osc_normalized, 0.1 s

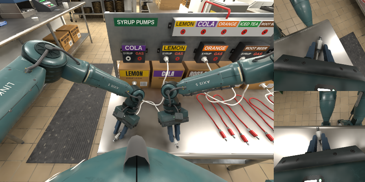R 296 -158 47, -56 -13 -82, -22 98 -1, 16. L 328 82 16, -46 37 -81, 63 78 0, 27. Base. Head 0 46. Camera 110 0 522, 70 0 -72, 0 -100 0

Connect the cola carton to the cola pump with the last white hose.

[0.000, 0.000, 0.000, 0.000, 0.000, 0.000, 1.00, 0.000, 0.000, 0.000, 0.000, 0.000, 0.000, 1.00, 0.000, 0.000, 0.000, 0.000, 0.000]
